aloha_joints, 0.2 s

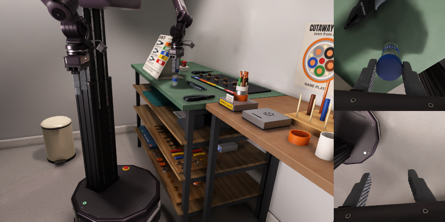R joints 34 97 -101 138 -30 -38 79, 140 -310 968, 0 0 -100, 49 -87 0, 58. L joints 0 87 -52 126 -50 -32 119, 206 335 945, -4 4 -100, 3 -100 -4, 39. Torso joints 931. Base. Camera 775 -878 1187, -43 83 -35, 89 46 2
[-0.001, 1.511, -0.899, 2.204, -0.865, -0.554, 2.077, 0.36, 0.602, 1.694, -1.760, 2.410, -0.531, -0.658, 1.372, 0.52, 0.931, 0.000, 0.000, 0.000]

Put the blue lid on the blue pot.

[-0.017, 1.474, -0.914, 2.171, -0.832, -0.592, 2.043, 0.00, 0.602, 1.693, -1.760, 2.409, -0.531, -0.658, 1.372, 0.52, 0.931, 0.000, 0.000, 0.000]
